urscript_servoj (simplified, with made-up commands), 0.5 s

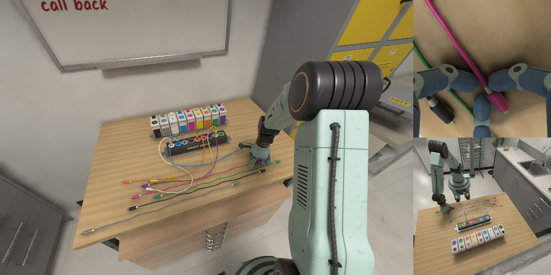R joints 25 31 108 5 35 31, 419 -201 -1, -1 0 -100, 50 -87 -1, 15, tips 0 -14 133, 14 8 133, -14 8 132. Torso joints 291. Base. Camera 49 184 647, 68 -23 -70, -32 -95 0
servoj([0.4339, 0.5422, 1.8866, 0.0882, 0.6134, 0.5442])
rq_move(229)
set_thumb([0.000, -0.014, 0.133])
set_index([0.014, 0.008, 0.133])
set_middle([-0.014, 0.008, 0.132])
set_torso([0.291])
set_base([0.000, 0.000, 0.0000])

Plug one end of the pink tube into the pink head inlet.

servoj([0.4344, 0.5471, 1.8853, 0.0887, 0.6102, 0.5432])
rq_move(238)
set_thumb([0.000, -0.006, 0.133])
set_index([0.013, 0.008, 0.132])
set_middle([-0.013, 0.007, 0.133])
set_base([0.000, 0.000, -0.0006])
